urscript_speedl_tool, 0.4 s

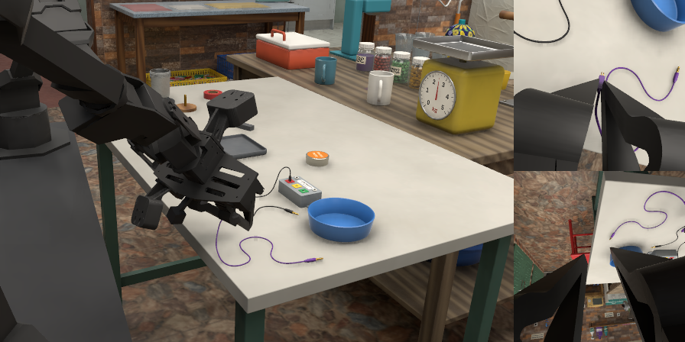R -10 345 670, 47 77 43, -74 8 67, 22. L -37 445 886, 62 75 24, 58 -22 -79, 4. Camera 494, 1 38 92, 100 -3 0

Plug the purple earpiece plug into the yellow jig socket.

speedl(in_tool([0.000, 0.000, 0.000, 0.00, 0.00, 0.00]), a=5) # right
rq_move(171) # right
speedl(in_tool([0.122, 0.010, -0.004, 0.00, 0.06, -1.56]), a=5) # left
rq_move(255) # left
